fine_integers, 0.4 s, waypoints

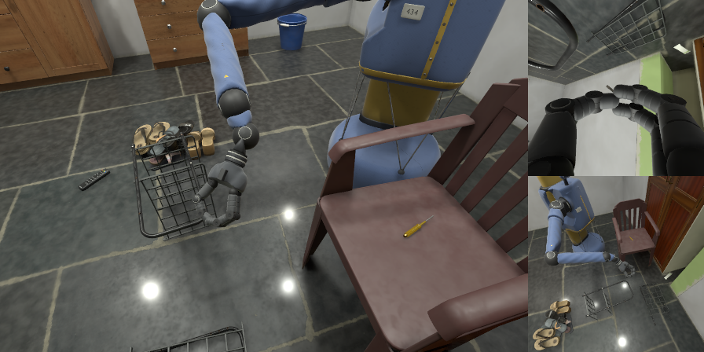R 982 -362 459, 81 -3 -58, -1 100 -5, 0, tips 0 -7 158, 15 6 159, -15 5 159. Camera 1306 -8 1090, -62 -34 -71, -46 89 -2
98245,-36191,45905,-384,21943,-552,0,0,-678,15758,1517,555,15931,-1517,485,15907

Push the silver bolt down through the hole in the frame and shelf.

96646,-46357,46620,4536,20173,-619,0,0,-292,15541,1517,185,15714,-1517,183,15718
